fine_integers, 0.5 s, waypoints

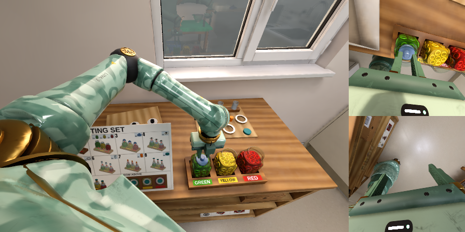R 358 -444 235, 0 0 -100, 0 -100 0, 110. L 395 118 151, 0 -1 -100, 65 -76 1, 23. Base. Head 36 45. Camera 105 48 644, 57 42 -71, 59 -81 0
35806,-44398,23475,31404,47,-11,11000,39506,11801,15137,29350,10895,-46,2349,0,0,0,6306,7868

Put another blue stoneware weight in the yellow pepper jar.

35761,-44394,23496,31401,46,-6,11000,51602,23894,17096,30503,7127,-59,2349,12,-2,-2,6301,7869
